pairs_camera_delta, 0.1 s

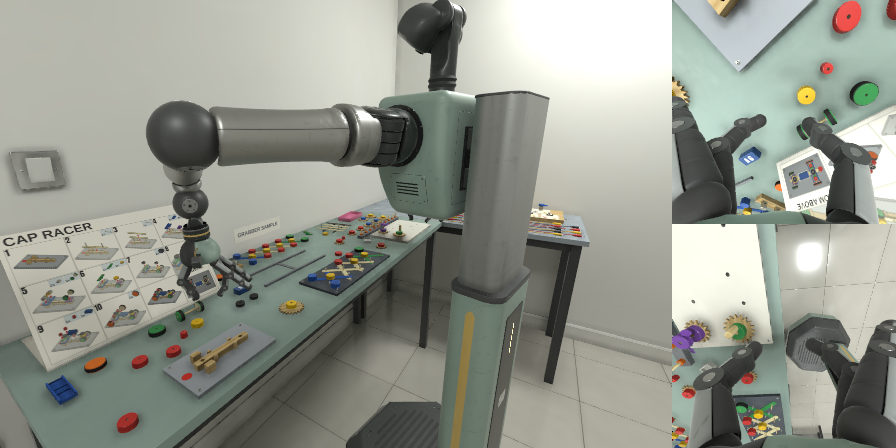R 369 -27 1375, 0 96 27, 83 15 -53, 51, tips 0 -35 145, 23 100 131, 0 33 147, -23 102 129. L -327 174 792, 6 96 28, -97 12 -21, 41, tips 0 30 145, 23 -102 129, 0 -28 147, -23 -102 129. Base. Camera 460, -1 -96 -27

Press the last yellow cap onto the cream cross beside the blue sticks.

R: position x=+0 y=+0 z=+0 grip=+1 thumb thumb_x=+0 thumb_y=+0 thumb_z=-1 index index_x=+0 index_y=+2 index_z=-2 middle middle_x=+0 middle_y=+0 middle_z=+0 ring ring_x=+0 ring_y=-1 ring_z=+1 | L: position x=-22 y=+26 z=-9 rotation rx=-0.2 ry=-4.9 rz=-0.9 grip=+1 thumb thumb_x=+0 thumb_y=+0 thumb_z=+0 index index_x=+0 index_y=+0 index_z=+0 middle middle_x=+0 middle_y=+0 middle_z=+0 ring ring_x=+0 ring_y=+0 ring_z=+0 | base forward=+0 left=+0 turn_left=+0.0
